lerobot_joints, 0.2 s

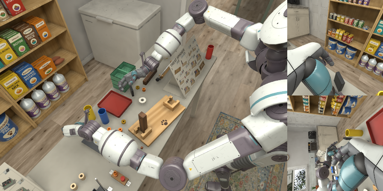R joints 113 42 -124 98 -110 -26 -39, 762 14 1098, -6 96 26, 82 20 -53, 46, tips 21 24 153, 34 91 154, 9 92 154. L joints 70 29 -38 63 38 -44 65, 1018 270 936, 36 -54 -76, -84 -54 -1, 62, tips 22 -2 153, 22 -114 154, 8 -54 93. Torso joints 505. Base. Camera 400 717 1907, 22 -61 -76, -96 -28 -6
{"right_j1.pos": 113.1, "right_j2.pos": 41.7, "right_j3.pos": -123.9, "right_j4.pos": 97.6, "right_j5.pos": -109.6, "right_j6.pos": -26.3, "right_j7.pos": -38.5, "right_grip.pos": 39, "right_thumb_x.pos": 21.4, "right_thumb_y.pos": 24.4, "right_thumb_z.pos": 153.0, "right_index_x.pos": 33.6, "right_index_y.pos": 90.8, "right_index_z.pos": 154.2, "right_middle_x.pos": 8.6, "right_middle_y.pos": 91.7, "right_middle_z.pos": 154.0, "left_j1.pos": 70.2, "left_j2.pos": 29.4, "left_j3.pos": -38.3, "left_j4.pos": 62.5, "left_j5.pos": 38.4, "left_j6.pos": -43.5, "left_j7.pos": 64.8, "left_grip.pos": 52, "left_thumb_x.pos": 21.5, "left_thumb_y.pos": -1.6, "left_thumb_z.pos": 153.1, "left_index_x.pos": 21.7, "left_index_y.pos": -114.3, "left_index_z.pos": 154.4, "left_middle_x.pos": 8.2, "left_middle_y.pos": -54.3, "left_middle_z.pos": 92.8, "t1.pos": 504.8, "forward.pos": 0.0, "left.pos": 0.0, "turn_left.pos": 0.0}

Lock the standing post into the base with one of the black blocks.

{"right_j1.pos": 111.8, "right_j2.pos": 46.3, "right_j3.pos": -119.4, "right_j4.pos": 103.3, "right_j5.pos": -98.3, "right_j6.pos": -20.3, "right_j7.pos": -37.9, "right_grip.pos": 39, "right_thumb_x.pos": 21.3, "right_thumb_y.pos": 24.3, "right_thumb_z.pos": 152.9, "right_index_x.pos": 33.5, "right_index_y.pos": 90.7, "right_index_z.pos": 154.0, "right_middle_x.pos": 8.6, "right_middle_y.pos": 91.7, "right_middle_z.pos": 154.0, "left_j1.pos": 71.8, "left_j2.pos": 24.3, "left_j3.pos": -37.9, "left_j4.pos": 55.3, "left_j5.pos": 29.7, "left_j6.pos": -42.8, "left_j7.pos": 71.9, "left_grip.pos": 52, "left_thumb_x.pos": 21.5, "left_thumb_y.pos": -1.9, "left_thumb_z.pos": 153.4, "left_index_x.pos": 21.7, "left_index_y.pos": -114.6, "left_index_z.pos": 154.2, "left_middle_x.pos": 8.0, "left_middle_y.pos": -54.6, "left_middle_z.pos": 92.7, "t1.pos": 504.8, "forward.pos": 0.0, "left.pos": 0.0, "turn_left.pos": 0.0}
